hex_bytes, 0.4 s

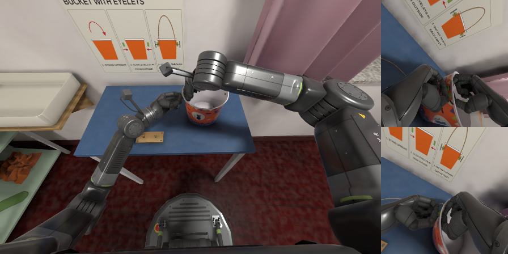R -14 374 382, -21 98 2, -4 -3 100, 0, tips 17 39 107, 19 52 108, 7 44 67, -10 41 60, -22 40 54. L -26 373 380, 98 -8 19, 15 -32 -93, 0, tips 17 -40 106, 19 -53 108, 6 -44 74, -10 -40 66, -22 -39 59. Base. Head -2 47. Camera 489, 0 84 54, 100 -1 0

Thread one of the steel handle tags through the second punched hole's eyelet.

800800800800800800FFF800800800800800800800800800800800800800800800800800800800800800FFF80D7F37EE80981D7F28018037E98018007E57FD8007E6800800800800800
